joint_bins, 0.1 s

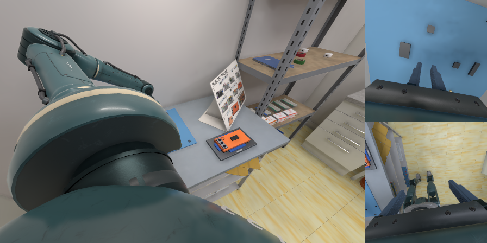R joints 121 42 -89 120 -59 97 -100, 328 -130 370, 0 0 -100, 0 -100 0, 110. L joints 47 111 -88 101 99 -50 -110, 205 594 72, 0 -1 -100, -99 12 0, 24. Torso joints 481. Base. Head 58 43. Camera 73 70 564, 39 62 -68, 85 -53 0

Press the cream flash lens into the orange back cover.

128 128 128 128 128 128 128 255 131 131 119 115 141 130 105 55 128 128 128 128 128 128
